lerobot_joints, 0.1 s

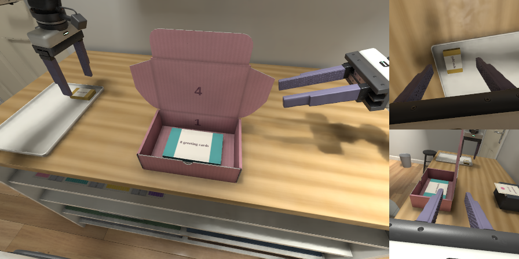R joints 71 58 -62 90 -37 68 -68, 488 -126 155, -1 94 -34, 100 1 0, 50. L joints 112 44 -119 54 -77 90 -84, 571 469 64, 0 14 -99, -100 0 0, 100. Torso joints 214. Base. Head 10 48. Camera 148 14 381, 66 12 -74, 17 -98 0
{"right_j1.pos": 71.2, "right_j2.pos": 57.7, "right_j3.pos": -62.3, "right_j4.pos": 90.1, "right_j5.pos": -37.3, "right_j6.pos": 68.5, "right_j7.pos": -68.2, "right_grip.pos": 39, "left_j1.pos": 112.3, "left_j2.pos": 44.1, "left_j3.pos": -119.3, "left_j4.pos": 54.1, "left_j5.pos": -77.5, "left_j6.pos": 89.7, "left_j7.pos": -84.2, "left_grip.pos": 78, "t1.pos": 214.0, "forward.pos": 0.0, "left.pos": 0.0, "turn_left.pos": 0.0, "pan.pos": 10.0, "tilt.pos": 47.9}

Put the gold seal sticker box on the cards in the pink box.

{"right_j1.pos": 71.1, "right_j2.pos": 57.7, "right_j3.pos": -62.3, "right_j4.pos": 90.1, "right_j5.pos": -37.3, "right_j6.pos": 68.5, "right_j7.pos": -68.2, "right_grip.pos": 39, "left_j1.pos": 111.5, "left_j2.pos": 44.3, "left_j3.pos": -119.2, "left_j4.pos": 54.1, "left_j5.pos": -77.6, "left_j6.pos": 88.9, "left_j7.pos": -84.2, "left_grip.pos": 47, "t1.pos": 214.0, "forward.pos": 0.0, "left.pos": 0.0, "turn_left.pos": 0.0, "pan.pos": 9.8, "tilt.pos": 47.7}
